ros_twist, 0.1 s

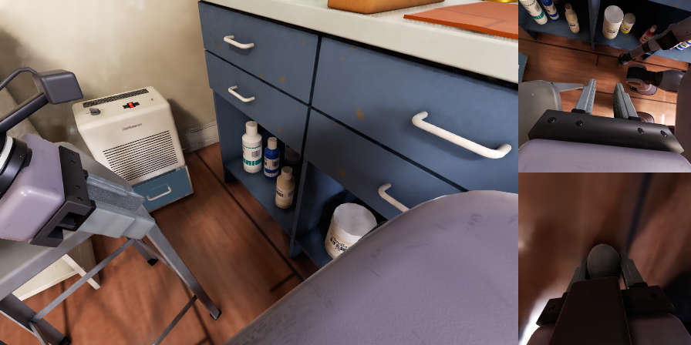R 192 -380 25, 15 -15 -98, 35 -92 19, 54. L 368 -29 708, -1 -57 -82, -100 1 0, 34. Head -35 42. Camera 127 -48 945, 61 -43 -67, -57 -82 0

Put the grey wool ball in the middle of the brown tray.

right_twist: {linear: {x: 0.031, y: 0.012, z: 0.019}, angular: {x: 0.00, y: 0.00, z: 0.00}}
right_gripper: {position: 0.052}
left_twist: {linear: {x: 0.000, y: 0.000, z: 0.000}, angular: {x: 0.00, y: 0.00, z: 0.00}}
left_gripper: {position: 0.034}
head: {pan: 0.00, tilt: 0.00}
